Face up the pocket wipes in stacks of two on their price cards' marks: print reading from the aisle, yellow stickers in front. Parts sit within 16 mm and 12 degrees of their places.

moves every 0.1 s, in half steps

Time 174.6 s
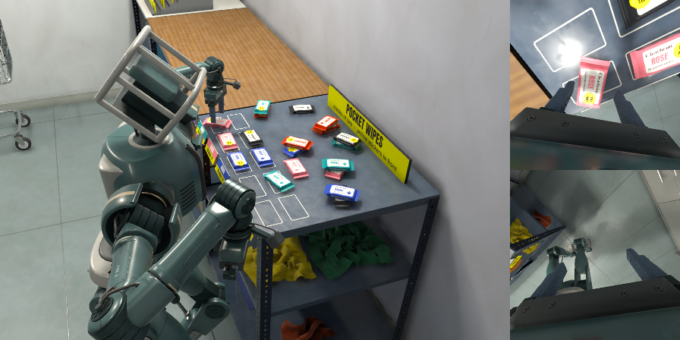C537 R496711436500600500487500401110e448689387 L463761695501600499472500404074e406706645

L493506518502484506500
hold
L500502500
hold
hold
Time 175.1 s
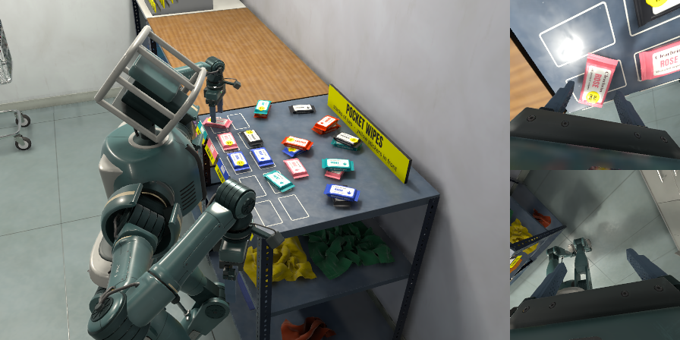C537 R496711436500600500487500401110e448689387 L463762696500600500475500403074e407705646

L500522500
L500542500502502500500
L500540500e496514496
L500526498
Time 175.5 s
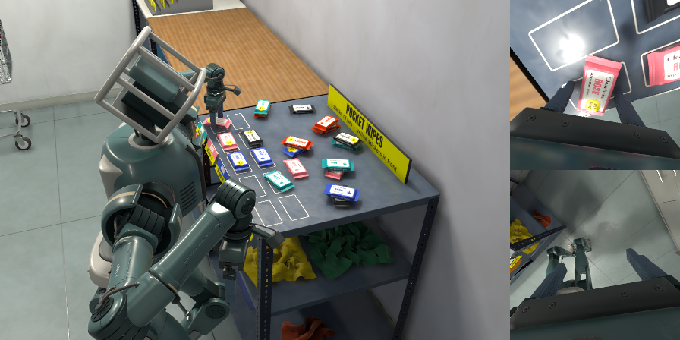C537 R496711436500600500487500401110e448689387 L463769696500600501474501403074e407707646

L500514498
L500504500
hold
hold
L500498500500500500470
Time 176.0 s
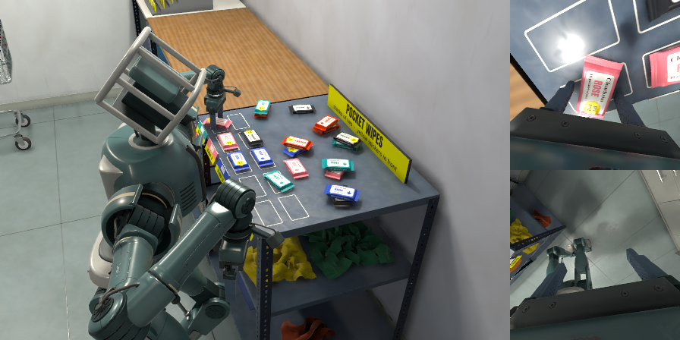C537 R496711436500600500487500401110e448689387 L463770696500600501474501403074e407708646

hold
L500498500
hold
L500496500
